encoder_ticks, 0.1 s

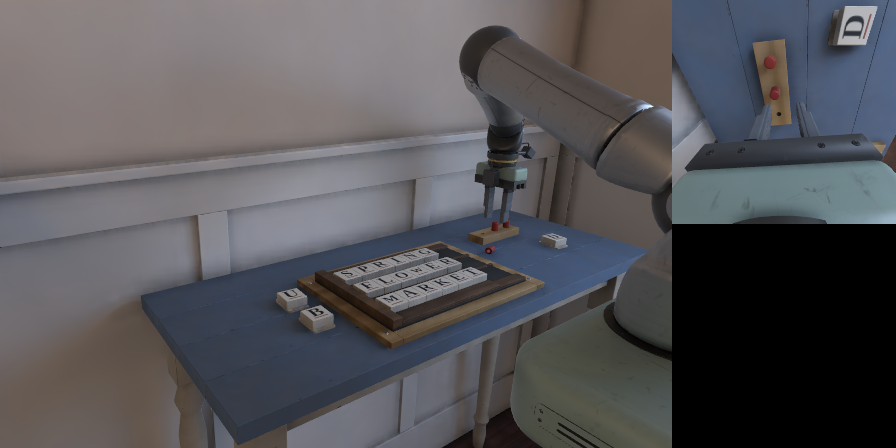R joints 2 65 -56 78 55 66 25, 562 -331 864, -1 0 -100, -100 -1 1, 35. Torso joints 521. Base. Camera -154 639 1212, 78 -55 -31, -57 -82 1
2066,2783,1413,2941,2668,2801,2336,35,521,0,0,2048

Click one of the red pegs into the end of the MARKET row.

2103,2807,1422,2878,2668,2815,2349,35,521,0,0,2048
